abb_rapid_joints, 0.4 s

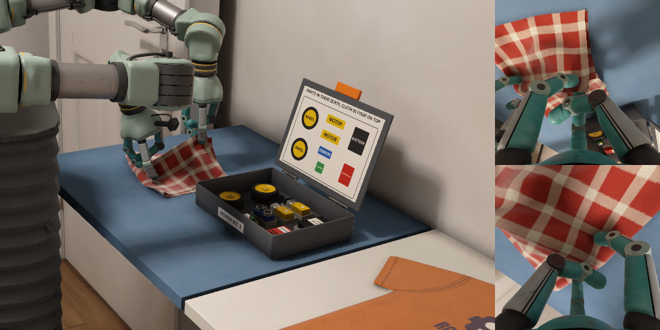R joints 85 -5 -102 98 -145 94 64, 447 138 803, 32 9 -94, -91 -24 -34, 48, tips 0 28 103, 29 17 146, -30 17 146. L joints 99 29 -110 86 -107 90 45, 559 165 856, 0 0 -100, 96 29 0, 14, tips 0 -28 102, 8 -2 145, -8 -1 144. Torso joints 294. Base. Camera 94 -1545 1494, 30 88 -37, 95 -30 6
T_ROB_R: MoveAbsJ [85.4,-4.7,-101.9,97.7,-145.0,94.5,64.1], vmax, fine, tool0;
T_ROB_R: g_MoveTo 48.1;
T_ROB_R: Set_thumb [0.0,28.3,102.5];
T_ROB_R: Set_index [29.3,17.0,146.4];
T_ROB_R: Set_middle [-29.6,16.8,146.5];
T_ROB_L: MoveAbsJ [98.9,28.6,-109.7,85.6,-107.3,89.5,45.1], vmax, fine, tool0;
T_ROB_L: g_MoveTo 14.0;
T_ROB_L: Set_thumb [0.0,-28.2,101.7];
T_ROB_L: Set_index [8.4,-2.0,145.0];
T_ROB_L: Set_middle [-8.0,-1.4,144.5];
Set_torso [293.8];
Set_base [0.0,0.0,0.0];

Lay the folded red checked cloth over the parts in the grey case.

T_ROB_R: g_MoveTo 36.8;
T_ROB_R: Set_thumb [0.0,28.2,102.6];
T_ROB_R: Set_index [22.3,13.0,148.4];
T_ROB_R: Set_middle [-22.6,12.8,148.5];
T_ROB_L: g_MoveTo 0.1;
T_ROB_L: Set_thumb [0.0,-27.2,99.7];
T_ROB_L: Set_index [0.4,-0.1,141.2];
T_ROB_L: Set_middle [-1.2,-1.1,141.6];
Set_base [0.0,0.1,0.0];
